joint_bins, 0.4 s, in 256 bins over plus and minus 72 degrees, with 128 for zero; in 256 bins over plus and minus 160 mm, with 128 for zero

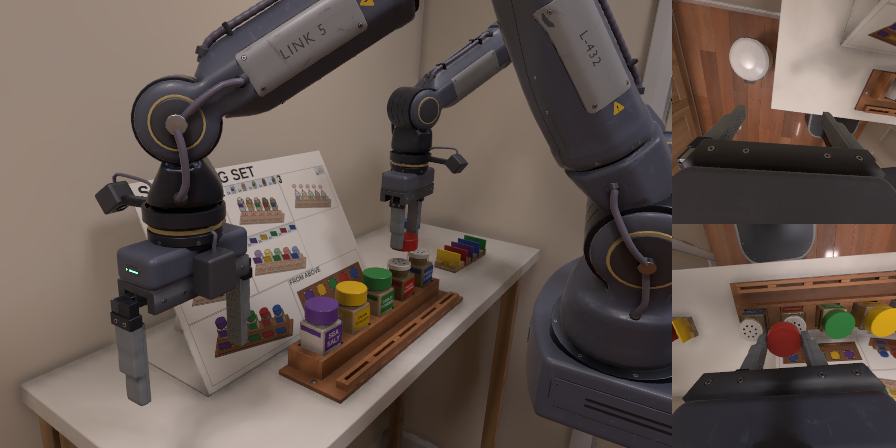R joints -13 46 28 99 -42 60 -114, 416 11 140, -1 0 -100, 3 100 0, 47. L joints 8 28 -42 87 4 57 -46, 398 515 157, 0 0 -100, 0 -100 0, 110. Torso joints 577. Base. Camera 59 808 427, 51 -81 -29, -84 -54 3

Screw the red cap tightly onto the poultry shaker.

126 133 128 127 125 126 126 86 128 128 128 128 128 128 128 255 128 128 128 128
